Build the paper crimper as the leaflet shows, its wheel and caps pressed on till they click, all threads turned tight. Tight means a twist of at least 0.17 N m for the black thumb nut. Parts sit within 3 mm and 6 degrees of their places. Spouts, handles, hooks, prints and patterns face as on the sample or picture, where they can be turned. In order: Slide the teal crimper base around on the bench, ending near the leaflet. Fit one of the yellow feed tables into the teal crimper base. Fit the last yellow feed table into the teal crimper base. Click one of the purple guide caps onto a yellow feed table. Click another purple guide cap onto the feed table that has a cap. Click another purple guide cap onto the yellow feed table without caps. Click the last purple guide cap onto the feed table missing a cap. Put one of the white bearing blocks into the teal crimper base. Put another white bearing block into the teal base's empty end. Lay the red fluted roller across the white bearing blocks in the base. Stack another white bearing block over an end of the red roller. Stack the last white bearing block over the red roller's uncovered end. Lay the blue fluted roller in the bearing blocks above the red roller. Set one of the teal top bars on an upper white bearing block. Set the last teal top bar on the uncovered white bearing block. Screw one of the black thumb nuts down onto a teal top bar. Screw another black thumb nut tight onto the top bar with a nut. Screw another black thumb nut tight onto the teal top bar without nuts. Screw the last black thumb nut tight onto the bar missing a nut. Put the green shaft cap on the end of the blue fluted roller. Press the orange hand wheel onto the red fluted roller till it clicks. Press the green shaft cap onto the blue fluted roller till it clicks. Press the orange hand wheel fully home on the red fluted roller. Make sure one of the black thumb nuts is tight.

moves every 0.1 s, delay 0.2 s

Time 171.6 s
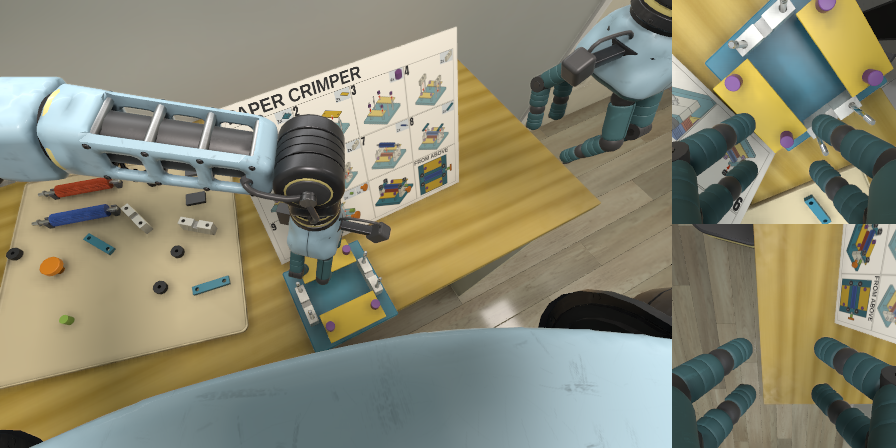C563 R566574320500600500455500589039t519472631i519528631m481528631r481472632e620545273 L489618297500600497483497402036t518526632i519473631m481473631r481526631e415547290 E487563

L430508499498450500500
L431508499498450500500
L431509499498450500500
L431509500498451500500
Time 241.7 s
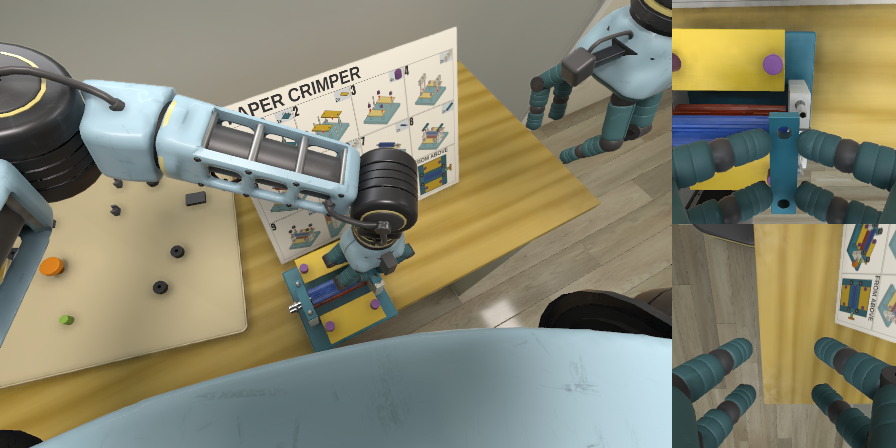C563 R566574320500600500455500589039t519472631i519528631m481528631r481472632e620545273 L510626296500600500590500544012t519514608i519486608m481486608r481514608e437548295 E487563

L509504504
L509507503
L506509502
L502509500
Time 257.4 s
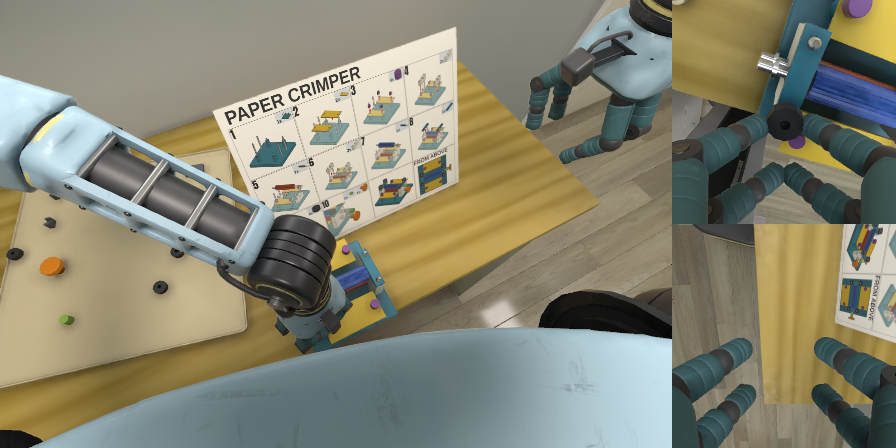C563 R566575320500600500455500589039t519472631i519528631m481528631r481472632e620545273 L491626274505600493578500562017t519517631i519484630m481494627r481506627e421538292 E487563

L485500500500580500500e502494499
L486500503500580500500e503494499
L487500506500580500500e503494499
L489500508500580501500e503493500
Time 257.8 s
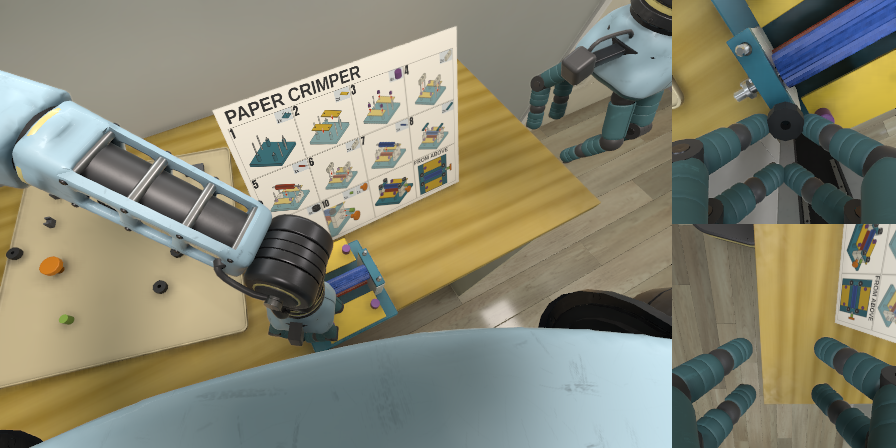C563 R566574320500600500455500589039t519472631i519528631m481528631r481472632e620545273 L487626273499600492598500482017t519518631i519484630m481494627r481506627e421536292 E487563

L491500510500580501500e504493500
L493500512500580501500e504493500
L496500513500580500500e504493499
L499500512500576500500e505492499
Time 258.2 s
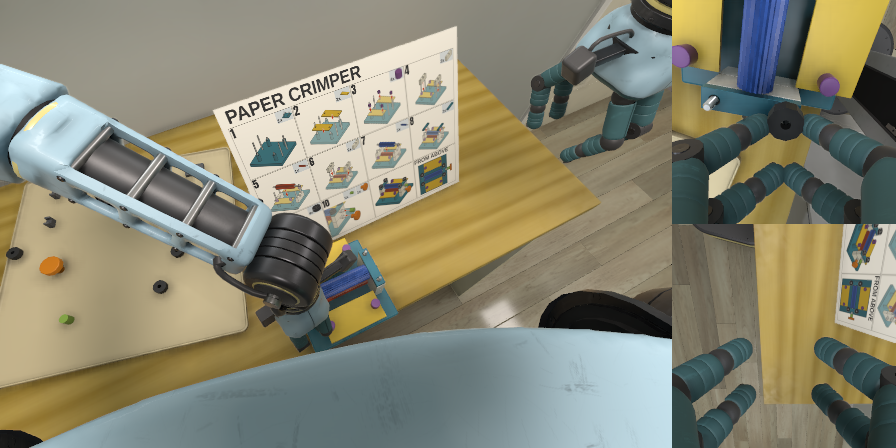C563 R566574320500600500455500589039t519472631i519528631m481528631r481472632e620545273 L484626276493600496551500414017t519518631i519484630m481494627r481506627e422534292 E487563

L500500509500556500500e505494499
L500500505500533500500e502497500
hold
hold
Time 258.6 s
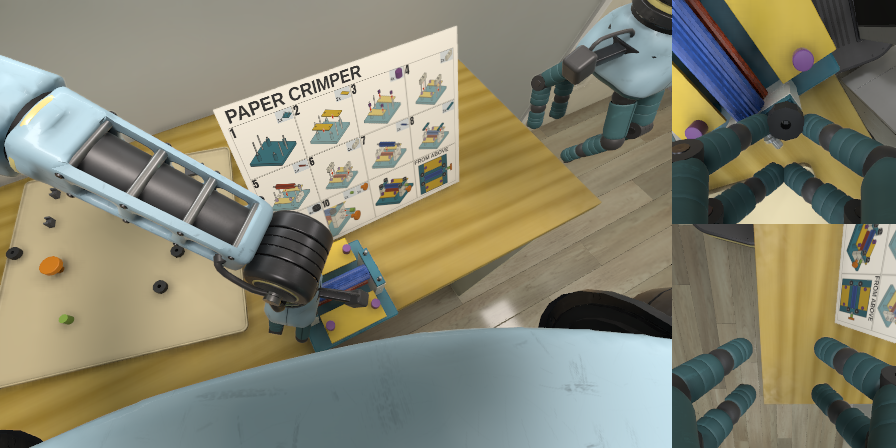C563 R566574320500600500455500589039t519472631i519528631m481528631r481472632e620545273 L483626279492600502480500402017t519518631i519484630m481494627r481506627e424531291 E487563

Lt500491497i500512496m500502499r500498499
Lt500490496i500514494m500504498r500496498
Lt500493498i500509497m500501499r500499499
Lt500498500i500503499m500501500r500499500
Lt500501500i500499500m500499500r500501500
Lt500503500i500497500m500497500r500503500
Lt500505500i500495500m500495500r500505500
hold
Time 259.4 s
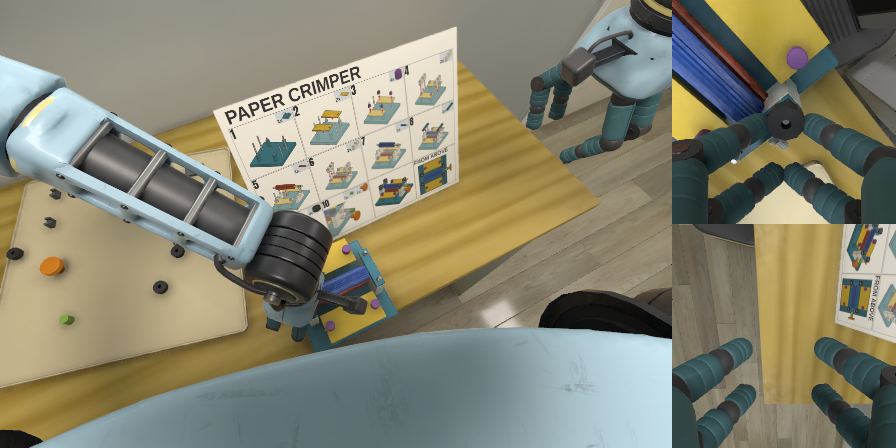C563 R566575320500600500455500589039t519472631i519528631m481528631r481472632e620545273 L483626280492600502473500404019t519519631i519483631m481493628r481507628e423531291 E487563

Lt500501500i500498500m500493501r500507501
Li500499500m500492502r500508502
L500499498500497500500m500492503r500508503
L500499494500477500500i500499500m500493502r500507502
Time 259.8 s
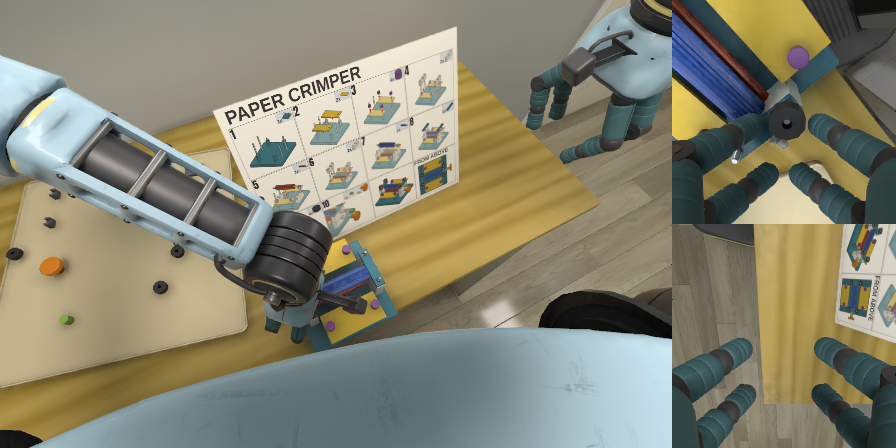C563 R566575320500600500455500589039t519472631i519528631m481528631r481472632e620545273 L483626280492600502473500404028t519523631i519479631m481489628r481512628e423531291 E487563

L501499490500454500500m500495502
L502499487500435500500r500503501
L503499487500426500500
L504499488500422500500m500499500e498506500
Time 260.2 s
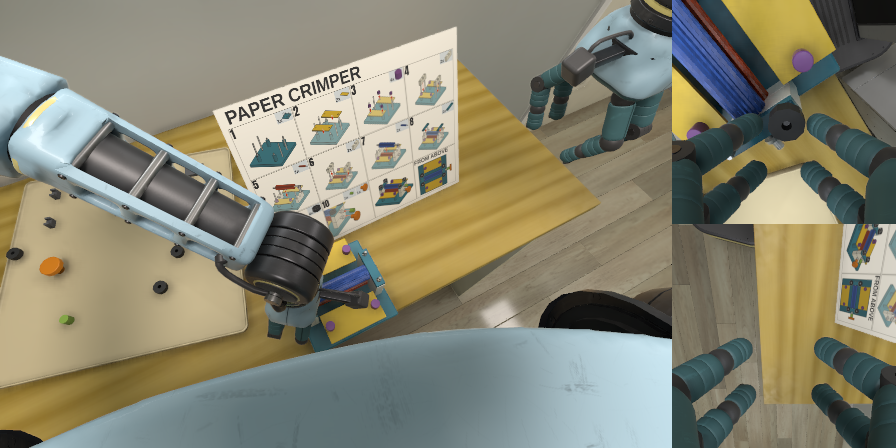C563 R566574320500600500455500589039t519472631i519528631m481528631r481472632e620545273 L483626279492600501490500400028t519522631i519478631m481480630r481521630e423532291 E487563

L506499489500421500500
L508500491500421500500
L509500493500421500500
L510500495500420500500
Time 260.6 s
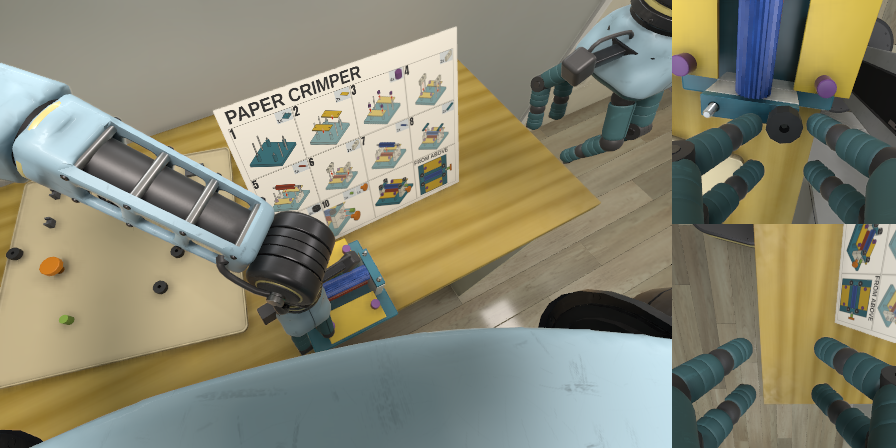C563 R566574320500600500455500589039t519472631i519528631m481528631r481472632e620545273 L485626275494600494565500424028t519522631i519478631m481478631r481522631e423534291 E487563

L511500498500420500500
L511500500500420500500e500504500
L511499502500421500500
L510499504500421500500
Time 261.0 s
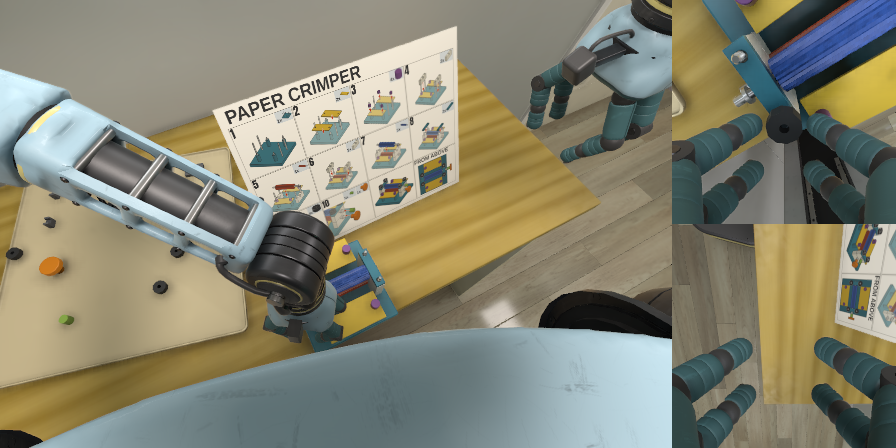C563 R566574320500600500455500589039t519472631i519528631m481528631r481472632e620545273 L488626273500600492600500498028t519522631i519478631m481478631r481522631e421536292 E487563

L508499506500421500500
L506500508500420500500
L504500510500420500500t500494500i500504500m500505500r500495500
L501501510500420500500
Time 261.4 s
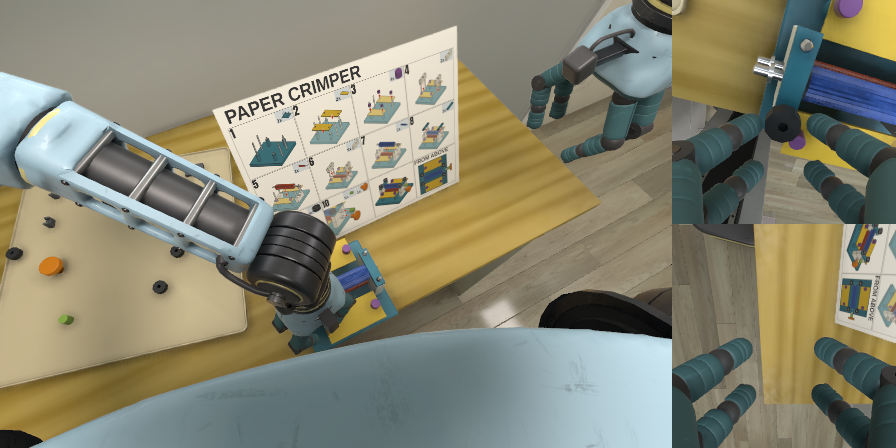C563 R566574320500600500455500589039t519472631i519528631m481528631r481472632e620545273 L492626275506600494568500574028t519522631i519478631m481478631r481522631e421537292 E487563

L499501510500424500500t500494500i500504500r500495500e499507500
L498501507501442500500t500499500i500504500m500504500r500496500
L499501503501467500500t500496499i500504499m500504499r500495499
L500500497500506500500t500492497i500511496m500510496r500490496
